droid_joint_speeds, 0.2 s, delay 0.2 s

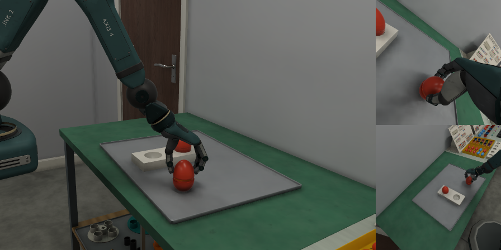R joints 33 23 131 -11 0, 462 -241 67, 0 0 -100, 84 -55 0, 49, tips 15 13 124, 23 77 126, 7 78 125. Torso joints 599. Base. Camera -111 -878 440, 65 71 -28, 75 -67 3

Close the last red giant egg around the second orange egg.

[0.00, 0.01, 0.00, -0.01, 0.00, 0.64, 0.000, 0.000, 0.000, 0.000, 0.000, 0.000, 0.000, 0.000, 0.000, 0.000, 0.000, 0.000, 0.00]
